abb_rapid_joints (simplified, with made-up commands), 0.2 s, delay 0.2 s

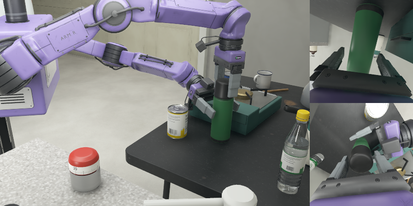R joints 121 -8 -2 40 36 -98 26, 662 -177 785, -1 -1 -100, -16 99 0, 73. L joints 69 5 105 57 -63 -26 -40, 662 -179 715, 39 -88 -28, 91 41 -1, 94. Torso joints 476. Camera 312 -1014 1118, 14 91 -40, 99 -15 0
T_ROB_R: MoveAbsJ [121.4,-7.9,-2.0,40.1,35.5,-98.1,25.9], v10, fine, tool0;
T_ROB_R: g_MoveTo 73.1;
T_ROB_L: MoveAbsJ [68.7,4.5,105.1,56.9,-63.4,-25.7,-40.1], v10, fine, tool0;
T_ROB_L: g_MoveTo 94.0;
Set_torso [476.1];

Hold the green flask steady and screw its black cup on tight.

T_ROB_R: MoveAbsJ [121.3,-7.7,-1.8,37.0,36.6,-101.6,29.7], v80, fine, tool0;
T_ROB_R: g_MoveTo 94.0;
T_ROB_L: MoveAbsJ [70.7,8.4,100.8,62.3,-66.9,-21.0,-34.4], v150, fine, tool0;
